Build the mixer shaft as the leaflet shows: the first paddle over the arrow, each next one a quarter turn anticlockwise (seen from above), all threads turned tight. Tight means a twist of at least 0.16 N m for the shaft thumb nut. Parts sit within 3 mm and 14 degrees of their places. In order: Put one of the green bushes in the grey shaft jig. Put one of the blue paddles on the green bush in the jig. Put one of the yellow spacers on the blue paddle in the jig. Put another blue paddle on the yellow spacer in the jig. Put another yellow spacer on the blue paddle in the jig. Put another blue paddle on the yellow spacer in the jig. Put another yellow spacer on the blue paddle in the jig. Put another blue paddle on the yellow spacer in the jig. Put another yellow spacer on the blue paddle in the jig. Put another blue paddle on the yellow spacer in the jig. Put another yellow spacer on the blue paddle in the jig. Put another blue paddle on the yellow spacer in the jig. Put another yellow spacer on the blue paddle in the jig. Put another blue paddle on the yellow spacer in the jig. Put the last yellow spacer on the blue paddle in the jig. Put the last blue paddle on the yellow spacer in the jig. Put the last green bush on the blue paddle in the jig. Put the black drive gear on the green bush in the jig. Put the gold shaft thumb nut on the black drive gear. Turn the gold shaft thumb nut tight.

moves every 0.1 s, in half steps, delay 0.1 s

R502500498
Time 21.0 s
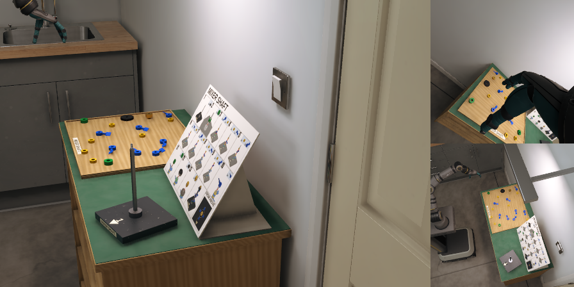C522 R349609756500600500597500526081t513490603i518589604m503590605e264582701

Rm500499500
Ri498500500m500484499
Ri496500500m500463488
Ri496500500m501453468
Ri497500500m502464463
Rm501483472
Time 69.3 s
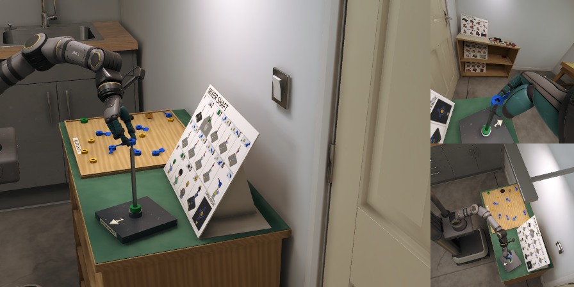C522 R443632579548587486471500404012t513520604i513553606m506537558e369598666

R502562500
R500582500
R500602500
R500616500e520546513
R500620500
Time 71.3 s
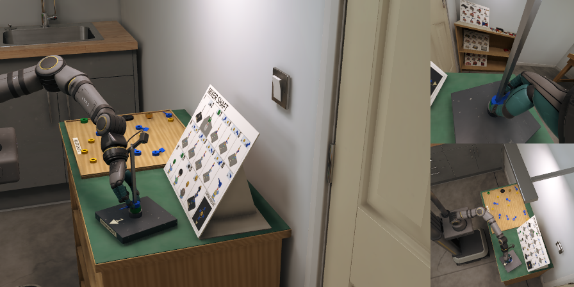C522 R443674579548587486471500404012t513521604i513553606m506537558e376615668

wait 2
Rt501504500i501496499
R500498500t500501500i500499500
R500496500t500499500i500501500
R500492500t500498500i500501500
R494482501t500498500i500502500
R483468506t500497500i500502500
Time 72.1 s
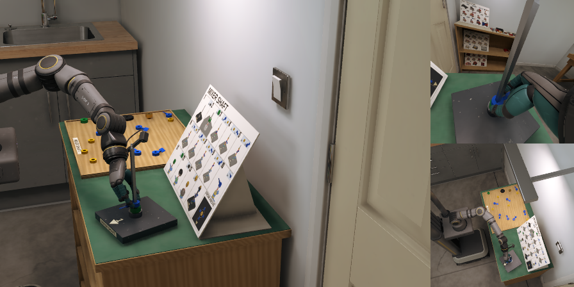C522 R443673580548587486471500404014t513519605i513555606m506537558e376614669

R459460518t500495500i500507500m500500501
R436458533t500490500i500512500m500500502
R420464561i500512499
R415468584500498500500t500495500m500500503
R425478608m500500503
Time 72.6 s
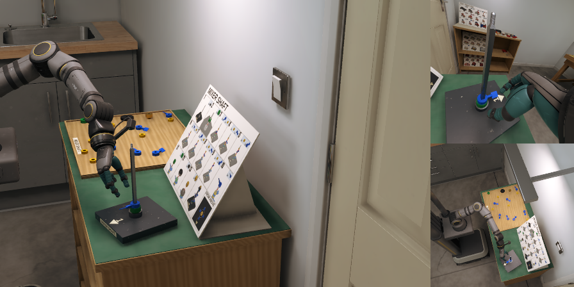C522 R433666586548586485471500404029t512510605i513567606m506537559e371605676

R437484622500496500500i500501500
R448488632
R452490634502496502500
R454490635502496502500
R454492635
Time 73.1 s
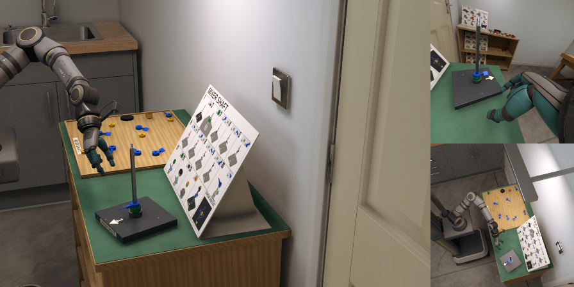C522 R421662610549586487474500403031t512509605i513569605m506537562e355599696

R454496635500494500500
R453498637500494500500
R454500635500492500500
R456502635500492500500
R456506635500490500500
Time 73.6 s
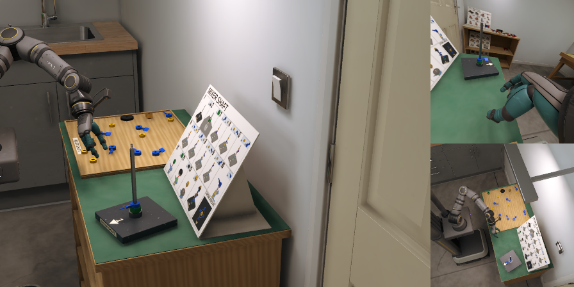C522 R412662638549586489478500402031t512509605i513569605m506537562e333602712

R456508635500488500500
R454512635500488502500
R454516633500488502500
R458528619502490502500
R463542600502490500500
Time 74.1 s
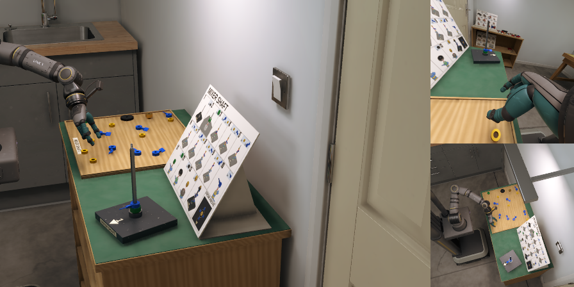C522 R402664665550586492486499401031t512509605i513569605m506537562e310609718

R474554567
R483556536
R492542515
R497524504
hold
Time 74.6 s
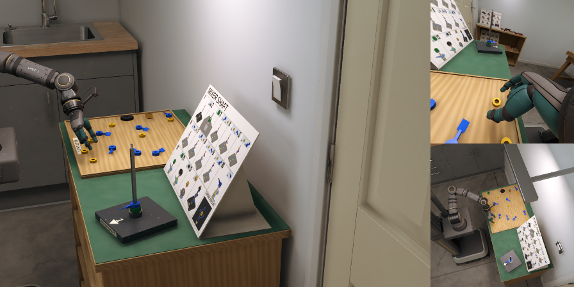C522 R398673676550586495489500401031t512509605i513569605m506537562e300615719

R502502498500498500500
hold
hold
hold
R502510486t500505500i500495500e506506503
R502520474e512508504
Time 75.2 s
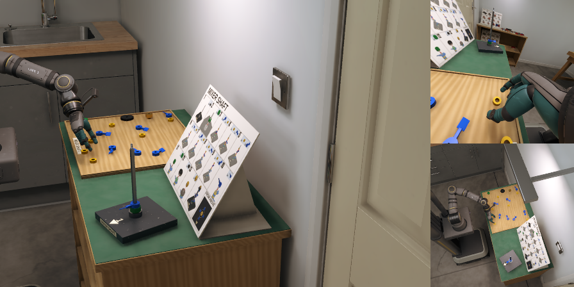C522 R398674676550586495490500400031t512509605i513569605m506537562e300615719

R503534464i500495500
R503542464t500504500i500495500
R504544474t500504500i500495500
R502540484t500505500i500495500
R501528492t500505500i500495500
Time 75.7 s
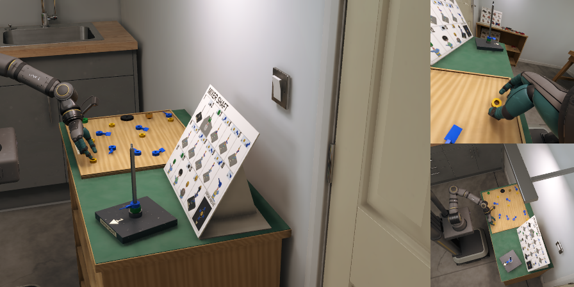C522 R398680671550586495490500400021t513516605i513561605m506537562e303617720

Rt500505500i500495500
Rt500505500i500495500
Rt500506500i500495500
R500502498500500502500t499506500i500495500
Rt499506500i500494500
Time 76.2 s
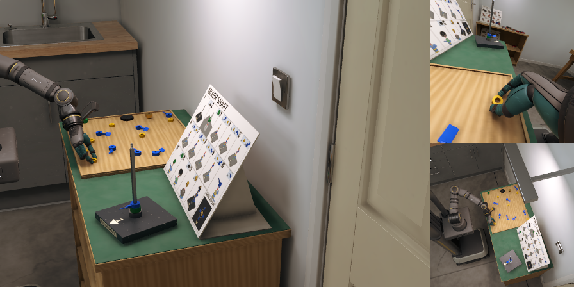C522 R398684670550586495490500400012t513521605i513554606m506537562e305618720

R500500498t499505499i500497499
R502494498t499507498i501494498m500500498
R503474494i501495498m500500497
R508450489t500509498i501492498
R515430468500502500500t501508499i501493499m500500497
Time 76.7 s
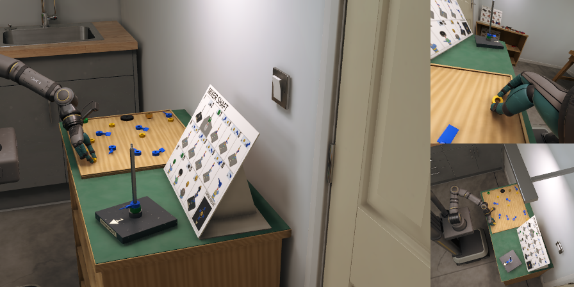C522 R398683670550587495490500400009t513523605i513553606m506537560e305617720

R527420443500504500500
R537418417500506500500
R545418402500506500500t501507498
R549418392500506500500
R551418388500506500500
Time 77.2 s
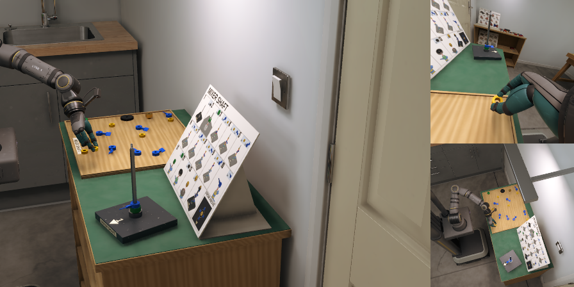C522 R403668659549587494488500401008t513524605i513553606m506537558e311609718

R549418388500508500500
R549418388
R549418388498508498500
R549420386498506498500
R552422384498508498500
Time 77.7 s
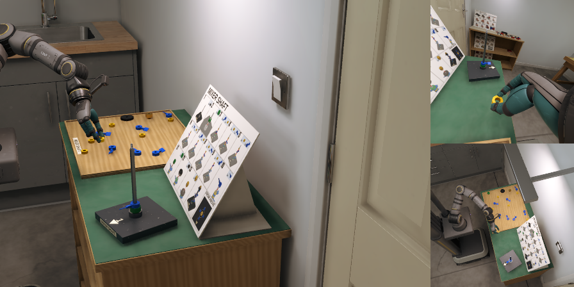C522 R413651637549587492484500401008t513524605i513553606m506537558e329598711

R552426384
R554432381500506500500
R553438378500506500500
R555444377500508500500i501492497m500500499
R555450375498508498500t501508498i501491497
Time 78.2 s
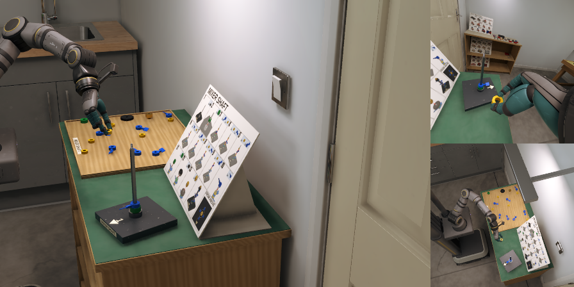C522 R423637613548587490479500402008t513524605i513553606m506537558e346591697

R557458373
R555466375498506498500t502509498i501492498m500500499
R549476390
R539486413500504498500
R526494445
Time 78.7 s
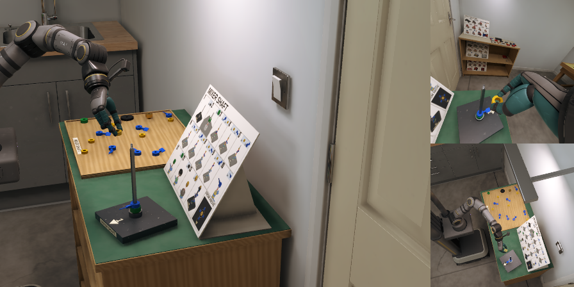C522 R434628588548587487474500403008t513524605i513552606m506537556e361592676

hold
Rt500507498i501493498
R500500498
hold
Rm500500501
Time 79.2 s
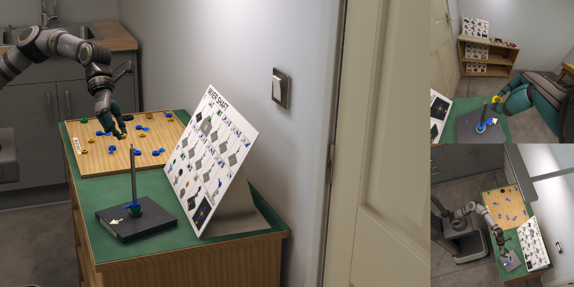C522 R437628581548587487473500404008t513524605i513553606m506537556e365593670

R510502498t501507499
R529504492498500500500
R540514490
R536526491
R523536495
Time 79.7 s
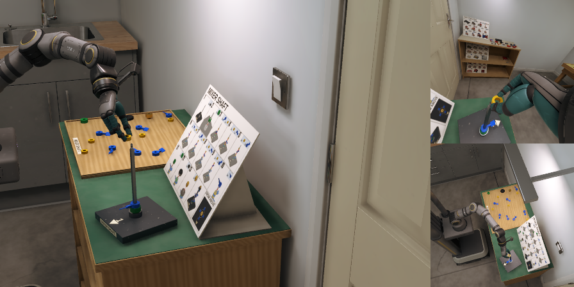C522 R441629580548586486473499404009t513523605i513552606m506537557e367595668

R510542498
R504556501
R500576500
R500600500
R500616500
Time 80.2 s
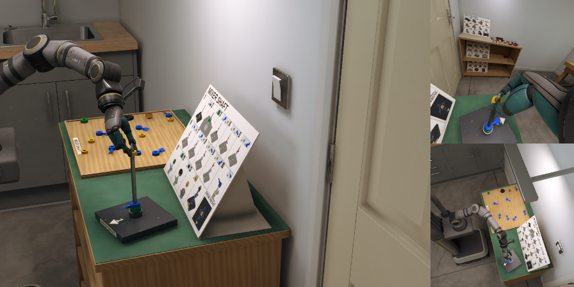C522 R443640580549586486473499404009t513523605i513552606m506537557e369599667

R500628500e525552512
R500630500
R500620502
R498600500
R498568500
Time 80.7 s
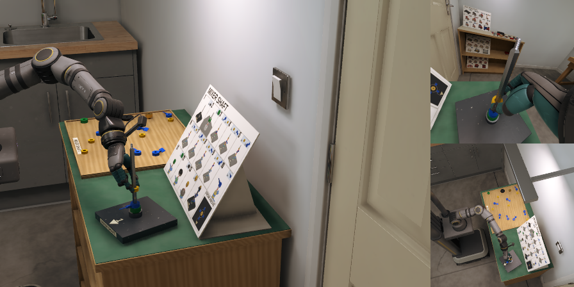C522 R444665580549586486473499404009t513524605i513552606m506537557e374609669

R500538500
hold
R500504500
hold
hold
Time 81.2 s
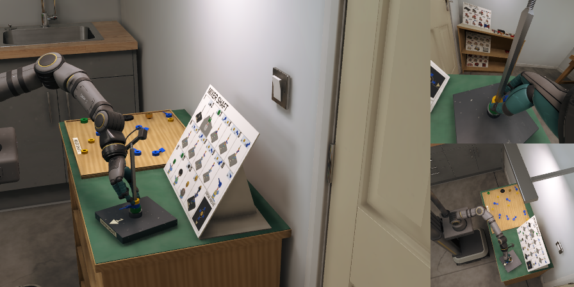C522 R443671580549586486473499404009t514524605i513552606m506537557e375613669

R500498500t500504499i500496499
R500496500t499500500i500500501
Rt500499500i500501500
R500492500t500498500i500501500
R493482503t501498500i500502499
R483470508t501497500i500503500
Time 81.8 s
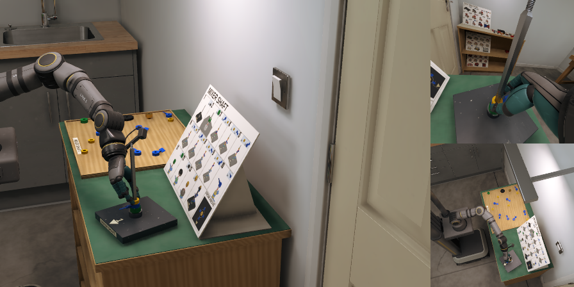C522 R443671580549586486473499404011t513522605i513554606m506537557e375612669

R457460520t500493499i500508499m500500502
R434458537t499489499i500512499m500499503
R428464564500498500500t499489499i500513499m500499503
R435474593500496500500t499493500m499500503
R456484619500494502500t500497500i500504500
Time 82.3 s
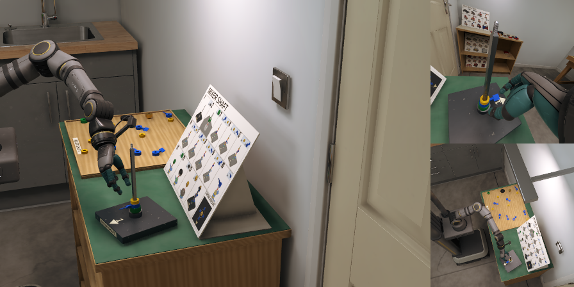C522 R435664585549586486474499404026t513512605i513566605m506536560e370603676

R474490636500492502500
R484494645502492502500m500500501
R490494650502492500500
R492494650500492500500
R494494651500490500500
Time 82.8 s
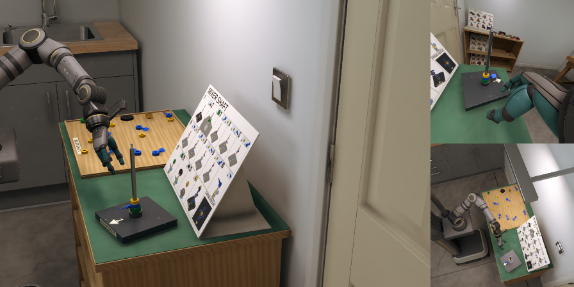C522 R429662611549586489479500402032t513509605i513570605m505537562e356600696

R494496649500490502500
R492496648500490502500
R492496648500490500500
R492496648500490500500
R492498648502488500500
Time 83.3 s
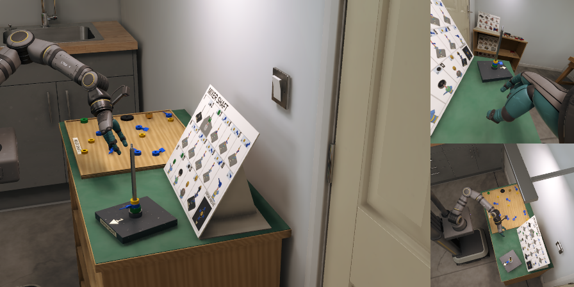C522 R427661641550586492485499401032t513509605i513570605m505537562e340605711

R494498647502486500500
R494500647502480500500
R492502646500478502500
R492504646500474502500
R492506646502470502500e450516513
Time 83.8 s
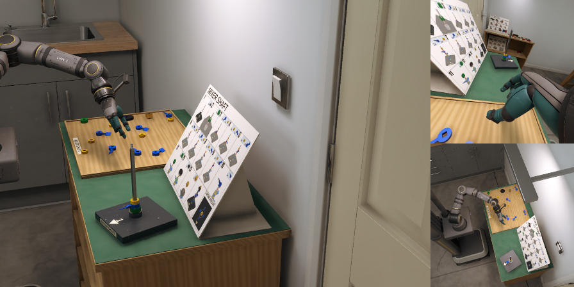C522 R426660671551586497496499400032t513509605i513570605m505537562e325609717

R492506646502468500500
R492508646502466500500
R494508647500466500500
R495508645502464500500
R495508645502464500500
